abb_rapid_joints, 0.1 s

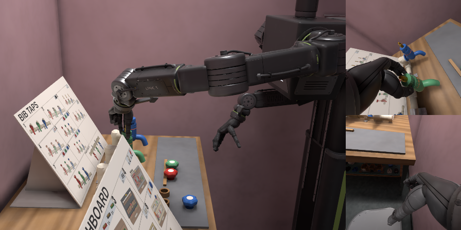R joints -54 2 10 136 24 -55 30, 207 -197 -25, -3 54 -84, 84 -44 -31, 81, tips 13 -10 103, 18 89 104, 3 90 105, -11 90 102, -24 88 86. L joints 85 23 -101 66 115 -48 -45, 602 42 141, 0 3 -100, -24 97 3, 31, tips 15 -17 105, 20 -62 106, 5 -60 105, -8 -34 48, -18 -34 44. Torso joints 759. Camera 573 1100 570, -10 -94 -33, -99 10 3
T_ROB_R: MoveAbsJ [-54.0,2.3,9.9,135.7,24.2,-54.7,30.2], vmax, fine, tool0;
T_ROB_R: g_MoveTo 80.6;
T_ROB_R: Set_thumb [12.6,-10.4,103.3];
T_ROB_R: Set_index [17.7,89.0,104.3];
T_ROB_R: Set_middle [3.3,89.6,105.3];
T_ROB_R: Set_ring [-10.5,89.9,102.2];
T_ROB_R: Set_little [-23.7,87.8,85.8];
T_ROB_L: MoveAbsJ [85.0,23.1,-100.5,65.8,115.0,-48.5,-44.7], vmax, fine, tool0;
T_ROB_L: g_MoveTo 31.4;
T_ROB_L: Set_thumb [15.5,-16.8,104.5];
T_ROB_L: Set_index [20.1,-61.9,105.6];
T_ROB_L: Set_middle [4.9,-59.7,105.1];
T_ROB_L: Set_ring [-7.6,-34.0,48.0];
T_ROB_L: Set_little [-18.4,-33.9,43.6];
Set_torso [759.5];

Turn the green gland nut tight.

T_ROB_R: MoveAbsJ [-54.0,2.3,10.0,136.0,24.2,-55.0,30.3], vmax, fine, tool0;
T_ROB_L: MoveAbsJ [98.2,23.8,-121.6,81.5,96.4,-27.0,9.4], vmax, fine, tool0;
T_ROB_L: g_MoveTo 34.5;
T_ROB_L: Set_thumb [15.5,-15.2,104.5];
T_ROB_L: Set_index [20.0,-63.4,105.5];
T_ROB_L: Set_middle [4.9,-61.3,105.0];
T_ROB_L: Set_ring [-7.6,-34.0,49.0];
T_ROB_L: Set_little [-18.3,-33.8,43.7];
Set_torso [757.7];
